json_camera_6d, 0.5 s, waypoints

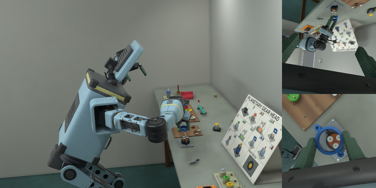R 251 192 1877, 29 71 64, 88 7 -48, 51. L -24 -114 2107, 49 74 -46, 85 -32 41, 110. Base. Camera 1645, -8 -95 -29
{"right": {"position": [0.251, 0.192, 1.877], "rotation": [0.385, -0.699, 0.602, 0.876, 0.073, -0.476], "gripper": 0.051}, "left": {"position": [-0.024, -0.114, 2.107], "rotation": [-0.159, 0.593, 0.790, 0.855, -0.317, 0.411], "gripper": 0.110}, "base": [0.000, 0.000, 0.000]}

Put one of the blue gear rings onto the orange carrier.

{"right": {"position": [0.253, 0.200, 1.870], "rotation": [0.379, -0.700, 0.605, 0.880, 0.071, -0.469], "gripper": 0.041}, "left": {"position": [-0.024, -0.114, 2.107], "rotation": [-0.160, 0.592, 0.790, 0.855, -0.317, 0.411], "gripper": 0.110}, "base": [0.000, 0.000, 0.000]}
